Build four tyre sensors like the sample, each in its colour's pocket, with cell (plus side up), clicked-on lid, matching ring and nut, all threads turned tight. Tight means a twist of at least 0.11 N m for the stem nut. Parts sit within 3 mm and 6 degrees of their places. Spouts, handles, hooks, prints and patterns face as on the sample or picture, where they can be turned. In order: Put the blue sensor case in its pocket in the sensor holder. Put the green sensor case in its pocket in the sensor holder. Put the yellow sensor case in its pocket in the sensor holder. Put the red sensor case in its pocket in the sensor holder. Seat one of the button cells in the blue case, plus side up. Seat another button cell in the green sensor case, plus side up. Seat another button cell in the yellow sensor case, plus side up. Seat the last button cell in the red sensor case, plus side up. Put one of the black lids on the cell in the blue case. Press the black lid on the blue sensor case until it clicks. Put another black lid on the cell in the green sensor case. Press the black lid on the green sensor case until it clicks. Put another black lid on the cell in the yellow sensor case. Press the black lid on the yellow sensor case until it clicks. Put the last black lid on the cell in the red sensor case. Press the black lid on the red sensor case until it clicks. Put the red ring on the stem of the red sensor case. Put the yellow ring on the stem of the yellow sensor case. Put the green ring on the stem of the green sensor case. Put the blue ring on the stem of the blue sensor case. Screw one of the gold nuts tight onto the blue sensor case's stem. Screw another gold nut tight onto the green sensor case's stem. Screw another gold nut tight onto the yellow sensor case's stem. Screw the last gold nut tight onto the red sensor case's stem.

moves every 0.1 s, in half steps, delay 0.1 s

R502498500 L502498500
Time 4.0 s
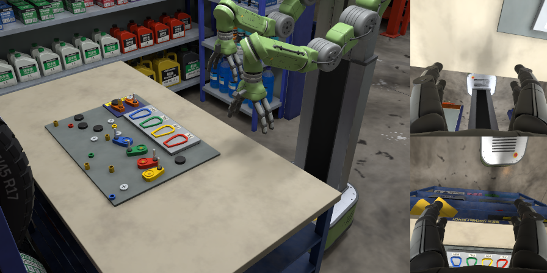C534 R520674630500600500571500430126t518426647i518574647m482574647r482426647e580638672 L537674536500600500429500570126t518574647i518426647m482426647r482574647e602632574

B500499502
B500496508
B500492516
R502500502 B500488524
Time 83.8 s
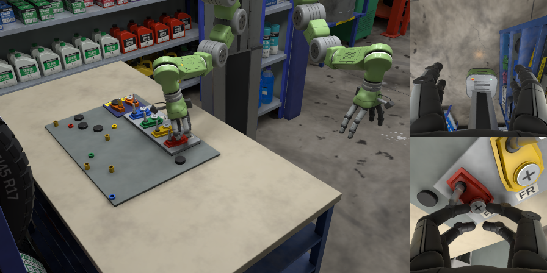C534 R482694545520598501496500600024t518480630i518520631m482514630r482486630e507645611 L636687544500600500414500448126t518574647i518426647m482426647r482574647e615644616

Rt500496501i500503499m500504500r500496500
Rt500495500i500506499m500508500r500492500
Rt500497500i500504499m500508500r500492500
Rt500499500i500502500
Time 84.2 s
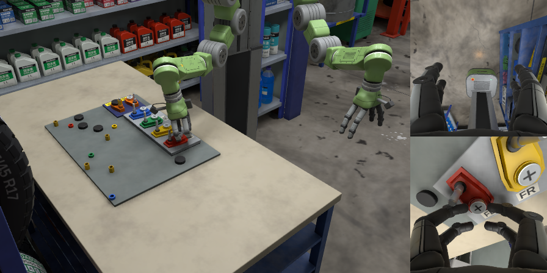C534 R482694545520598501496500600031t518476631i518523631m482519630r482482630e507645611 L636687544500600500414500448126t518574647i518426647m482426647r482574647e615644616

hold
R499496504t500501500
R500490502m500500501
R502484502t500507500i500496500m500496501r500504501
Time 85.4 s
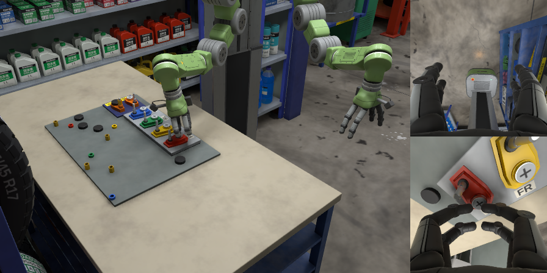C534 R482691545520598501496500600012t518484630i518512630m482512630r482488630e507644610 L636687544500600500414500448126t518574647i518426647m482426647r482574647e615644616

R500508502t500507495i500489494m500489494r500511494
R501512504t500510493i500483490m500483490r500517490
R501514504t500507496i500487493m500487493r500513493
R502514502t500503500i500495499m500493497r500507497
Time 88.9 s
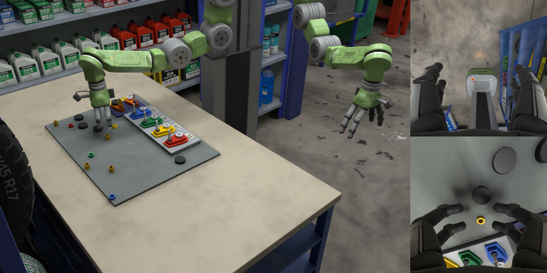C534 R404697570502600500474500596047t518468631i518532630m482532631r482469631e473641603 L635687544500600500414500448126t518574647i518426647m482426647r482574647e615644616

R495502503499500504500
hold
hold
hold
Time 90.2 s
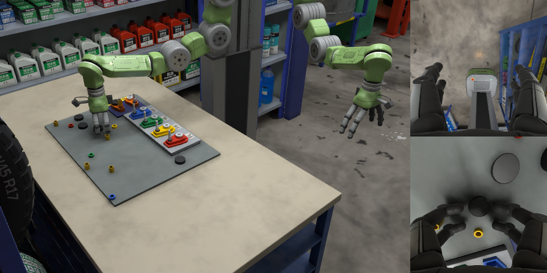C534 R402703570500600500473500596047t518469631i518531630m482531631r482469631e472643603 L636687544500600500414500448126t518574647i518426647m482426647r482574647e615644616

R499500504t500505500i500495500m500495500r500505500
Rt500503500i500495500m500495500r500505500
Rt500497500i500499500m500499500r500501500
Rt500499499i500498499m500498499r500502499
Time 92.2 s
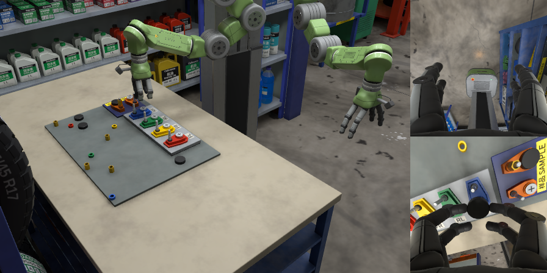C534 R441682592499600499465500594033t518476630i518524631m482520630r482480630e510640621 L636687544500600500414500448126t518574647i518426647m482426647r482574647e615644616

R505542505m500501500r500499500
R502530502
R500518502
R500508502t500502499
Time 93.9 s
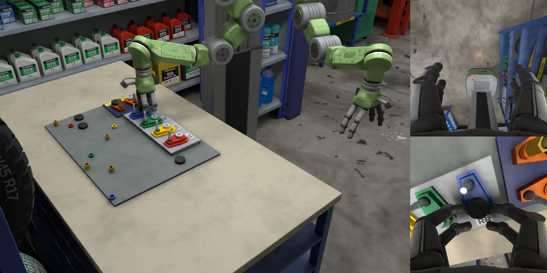C534 R443696594500600500465500594034t518475631i518525631m482520630r482480630e513647622 L636687544500600500414500448126t518574647i518426647m482426647r482574647e615644616

Rt500498500i500502500m500502500r500498500
Rt500497500i500503500m500503500r500497500
Rt500495500i500506500m500507501r500493501
Ri500504500m500507501r500493501
Rt500498500r500494501
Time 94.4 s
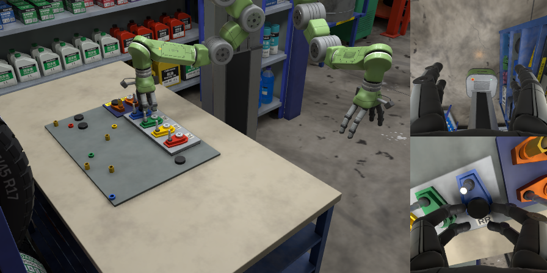C534 R442696594500600500465500594040t518472631i518528631m482524630r482477630e513647622 L636687544500600500414500448126t518574647i518426647m482426647r482574647e615644616

R502494502i500500499m500503500
R502486502t500501500
R502482502t500502500i500494500m500495500r500505500
R502482500t500504500i500495500m500495500r500505500
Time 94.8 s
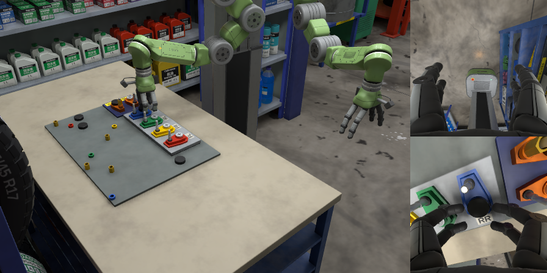C534 R443694594500600500465500594044t518470631i518530631m482529630r482471631e513646622 L636687544500600500414500448126t518574647i518426647m482426647r482574647e615644616

R502486500t500506500i500495500r500505500
Ri500495500m500495500r500505500
Ri500495500m500495500r500505500
Rt500502500i500495500m500495500r500505500
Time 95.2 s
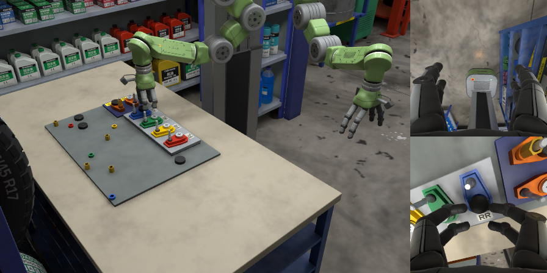C534 R443692593500600500465500594033t518475631i518524631m482524630r482477631e513645622 L636687544500600500414500448126t518574647i518426647m482426647r482574647e615644616

Rt500503500i500495500m500495500r500505500
Rt500504500i500495500m500495500r500505500
R502500502t500504500i500495500m500495500r500505500
Rt500504500i500495500m500495500r500505500
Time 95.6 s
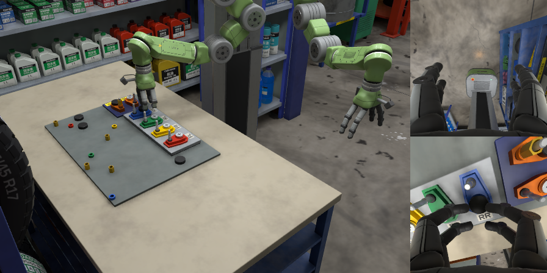C534 R443692593500600500465500594024t518479631i518518631m482518630r482483631e512645622 L636687544500600500414500448126t518574647i518426647m482426647r482574647e615644616

R502502502t500504500i500495500m500495500r500505500
R500504502t500504500i500495500m500495500r500505500
R500508502t500504499i500496500
R500514502t500505499i500497500
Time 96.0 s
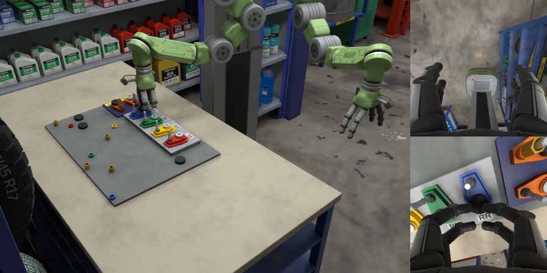C534 R443692593500600500465500594013t518484631i518512631m482512630r482488631e513645622 L636687544500600500414500448126t518574647i518426647m482426647r482574647e615644616

R502518502t500504500
R502522502t500503501
R504526503t500503499i500493497m500491495r500509495
R504532503t500508495i500485491m500481487r500519487
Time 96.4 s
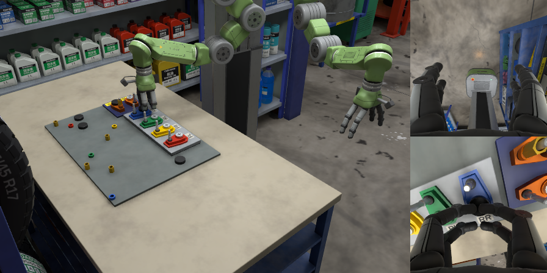C534 R443694593498600499465500594000t518491627i518507627m482510630r482490630e513646623 L636687545500600500414500448126t518574647i518426647m482426647r482574647e615644616

R504534503t500510495i500482489m500478485r500522484
R502534502t500507498i500486494m500484489r500516489
R504534503t500506500i500488496m500486491r500515491
Ri500489497m500487492r500513492
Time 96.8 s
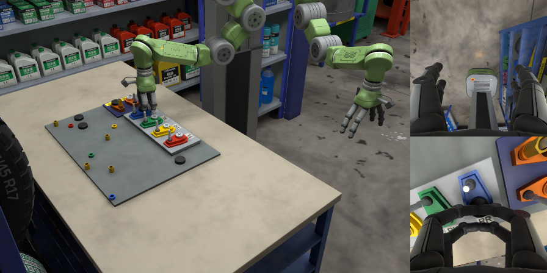C534 R443695593497600499465500594000t518493624i518504624m482505628r482495628e513647623 L636687545500600500414500448126t518574647i518426647m482426647r482574647e615644616

Rt500505501i500490498m500488493
Rr500512492
Rt500504502i500491499m500489494r500511493
R502530502m500490494
R502524502i500492499r500510494
R502514502t500503502
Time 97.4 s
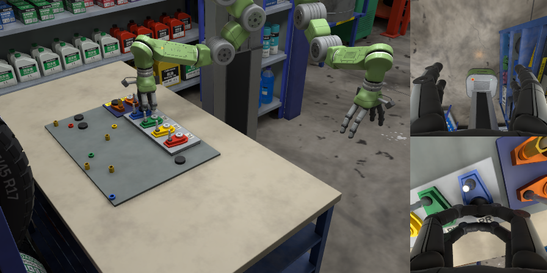C534 R443695593497600499465500594000t518492624i518504624m482505628r482495628e513647623 L636687545500600500414500448126t518574647i518426647m482426647r482574647e615644616

R502498502
R498478502t500502502i500495500m500493496r500507495
R488458498501502496500t500493504i500507503m500505500r500495500
R469444492500506498500t500482502i500522503m500520502r500480502
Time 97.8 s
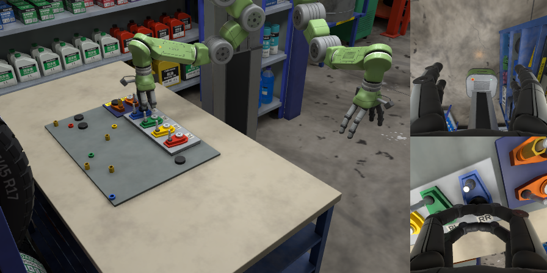C534 R442692593499600500465500594000t518492628i518504627m482505628r482494629e513646622 L635687544500600500414500448126t518574647i518426647m482426647r482574647e615644616

R446446484500512500500t500478503i500527503m500526503r500475502
R423458476500516500500t500483502m500521502
R404472468500520500500
R392488466500522500500t500497501
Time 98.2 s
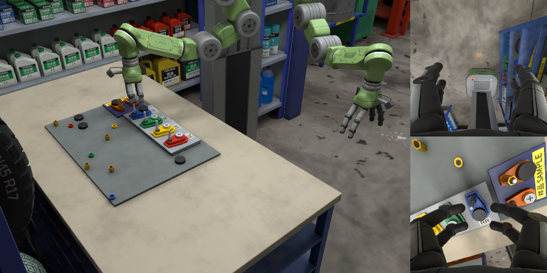C534 R430682589500600500474500597043t518470631i518529631m482529631r482471631e501640618 L636687544500600500414500448126t518574647i518426647m482426647r482574647e615644616

R387504463500522502500
R387522463500522502500t500500499r500499500
R388540465498522502500
R394554468497522504500
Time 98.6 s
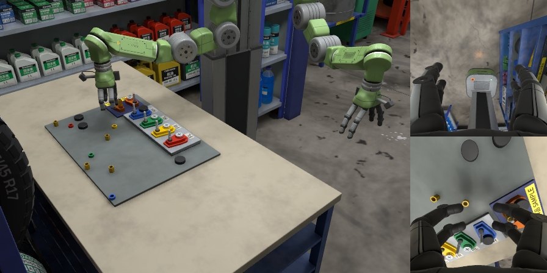C534 R404686580502600501491499600047t518468631i518531631m482531631r482468631e473638607 L635687544500600500414500448126t518574647i518426647m482426647r482574647e615644616

R408560471497520504500
R427554476497516504500
R452538485499512504500
R475522493
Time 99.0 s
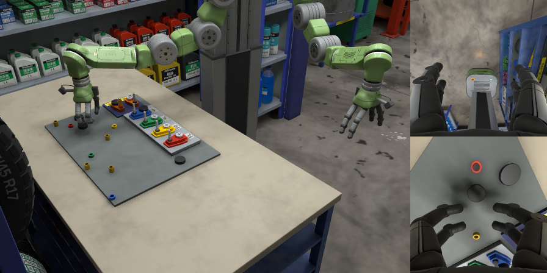C534 R389696575502600500502499600047t518468631i518531631m482531631r482468631e461637603 L635687544500600500414500448126t518574647i518426647m482426647r482574647e615644616

R492508499497502504500
hold
R501500504
R499500504500500502500
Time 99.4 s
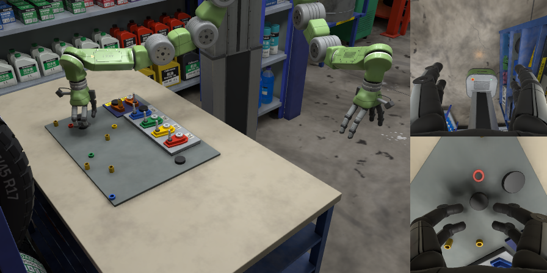C534 R387698574500600500504500600047t518468631i518531631m482531631r482468631e459636602 L636687544500600500414500448126t518574647i518426647m482426647r482574647e615644616

hold
R500502502
R500506502
R502512502
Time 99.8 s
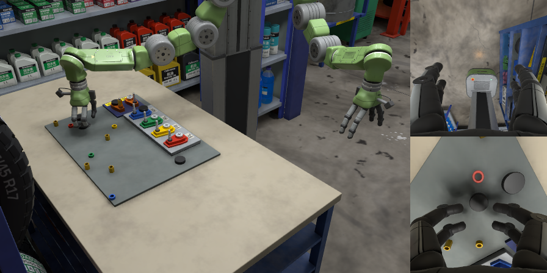C534 R386698574500600500504500600047t518468631i518531631m482531631r482468631e459637602 L636687544500600500414500448126t518574647i518426647m482426647r482574647e615644616

R502520502
R502522502500502500500
R500520502
R500514502t500504500i500495500m500495500r500505500
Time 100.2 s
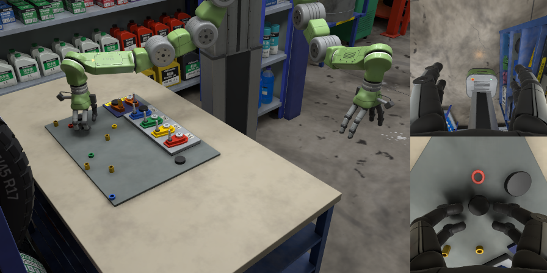C534 R386703574500600500505500600047t518468631i518531631m482531631r482468631e458638602 L636687544500600500414500448126t518574647i518426647m482426647r482574647e615644616

R502510502t500509500
Rt500509500i500495500m500495500r500505500
R501500504t500504500i500495500m500495500r500505500
Rt500502500i500495500m500495500r500505500
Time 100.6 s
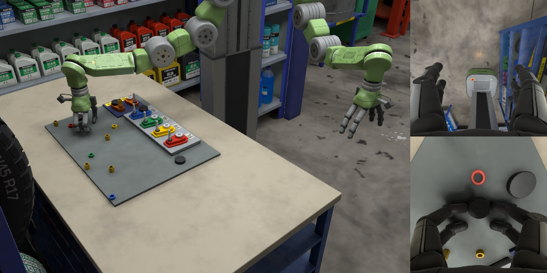C534 R386704574500600500505500600035t518476631i518527631m482527631r482473631e459639602 L636687544500600500414500448126t518574647i518426647m482426647r482574647e615644616

Rt500497499i500498499m500499499r500501499
Rt500500498i500496498m500497498r500503498
R506498501500498500500t500503498i500493497m500495497r500505497
R516490503500496500500m500494498r500506498
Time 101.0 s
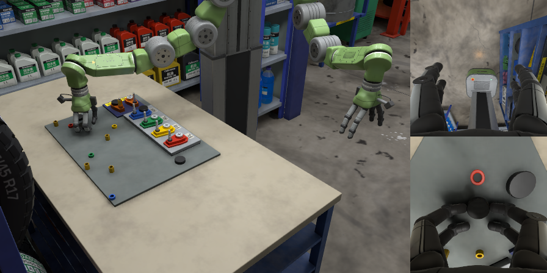C534 R387704574500600500505500600033t518475630i518524630m482522629r482478629e459639602 L636687544500600500414500448126t518574647i518426647m482426647r482574647e615644616

R534478504500492500500t500506498i500493498m500493498r500507498
R558464507500488500500t500507498i500492498m500495499r500505499
R580450509500482500500
R600438508500478500500t500505499i500492498m500499500r500501500
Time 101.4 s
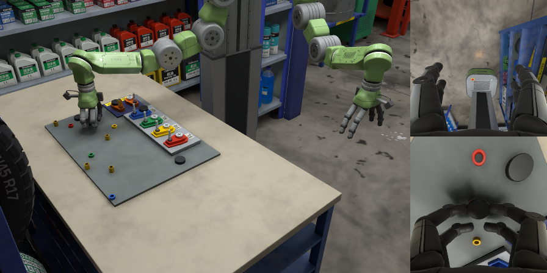C534 R395699575499600500498500600031t518477630i518524630m482516627r482484627e465641603 L636687544500600500414500448126t518574647i518426647m482426647r482574647e615644616

R612432509500476498500t500504499i500494498m500501501r500499501
R616430509500476498500t500503499i500495499m500503502r500497502
R615434507500476498500t500502499i500496499m500504502r500496502
R615442507501478496500i500497500m500504502r500496502
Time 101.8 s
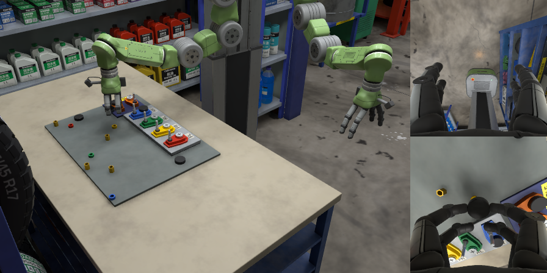C534 R417685576498600499482500598032t518477631i518524630m482517628r482483628e483642609 L636687544500600500414500448126t518574647i518426647m482426647r482574647e615644616

R614458509501478496500t500502499
R614480509501476496500m500502501r500498501
R608506508503476496500t500501500i500497499e577508537
R594530507503478496500m500501500r500498500e566526537 Le500502498
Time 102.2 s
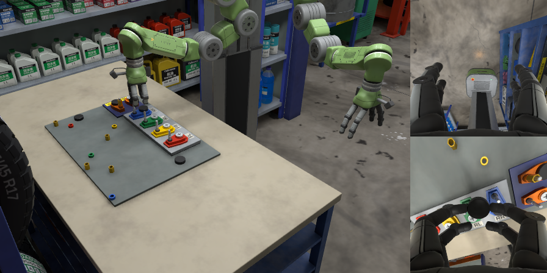C534 R441678577498600499466500594032t518476630i518524631m482520630r482480630e502639616 L636687544500600500414500448126t518574647i518426647m482426647r482574647e615644616

R574548506501484496500m500501500
R550554505500488498500
R528550505
R512536502500498498500
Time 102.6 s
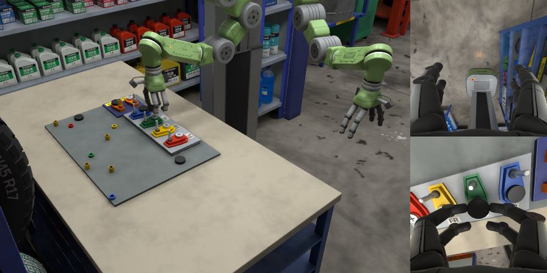C534 R454688578499600500456499590033t518476631i518524631m482521630r482478630e513645622 L636687544500600500414500448126t518574647i518426647m482426647r482574647e615644616

R504520503t500503499r500501500
Ri500496499m500499500
Rr500502500
hold
